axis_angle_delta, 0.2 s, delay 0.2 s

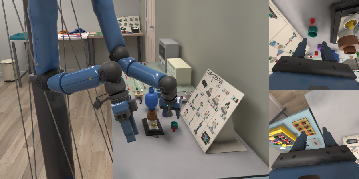R 415 -305 178, 34 -9 -94, -17 97 -15, 52. L 474 116 73, 0 52 -85, -100 3 2, 47. Base. Camera 688 -1073 623, -30 89 -33, 95 31 -3

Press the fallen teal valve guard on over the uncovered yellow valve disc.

right position: 0.0 0.0 0.0; rotation: -0.07 -0.98 -0.18 0.1
left position: 0.8 0.1 -1.3; rotation: 0.84 -0.32 0.44 4.3
base: 0.0 0.0 0.0
